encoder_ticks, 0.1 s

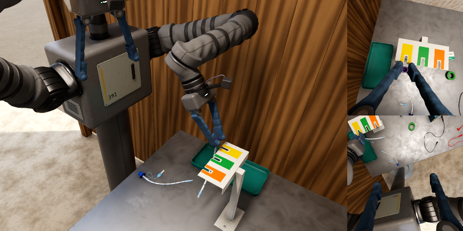R joints 146 43 -88 108 -93 144 -152, 290 -178 499, 0 0 -100, -14 -99 0, 124. L joints 109 20 -91 117 -138 111 -117, 496 5 254, 50 2 -86, 4 -100 0, 13. Camera 746 -508 759, -50 62 -60, 78 62 0
3705,2536,1042,3280,990,3686,317,124,3286,2272,1008,3374,480,3312,716,13

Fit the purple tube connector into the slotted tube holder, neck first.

3705,2536,1041,3280,990,3686,317,124,3285,2271,1007,3368,480,3310,712,0
